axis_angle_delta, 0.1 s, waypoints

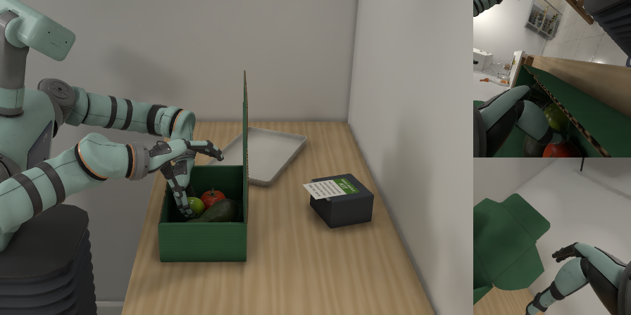R 502 -242 1120, 58 27 -76, 69 33 65, 81, tips 13 -10 103, 18 89 104, 3 90 105. L 466 15 899, 33 -1 -94, 15 99 4, 40, tips 12 -10 104, 18 -64 105, 3 -62 105. Base. Camera 571 -1232 1627, 0 90 -43, 100 0 0

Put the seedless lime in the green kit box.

right position: 0.0 -0.1 0.0; thumb: 0.0 0.0 0.0; index: 0.0 0.0 0.0; middle: 0.0 0.0 0.0
left position: 0.0 0.0 -1.0; rotation: 0.48 -0.80 0.36 0.1; gripper: 2.6; thumb: 0.2 -1.4 -0.2; index: 0.0 0.9 -0.2; middle: 0.0 0.5 -0.1
base: 0.0 0.1 0.0
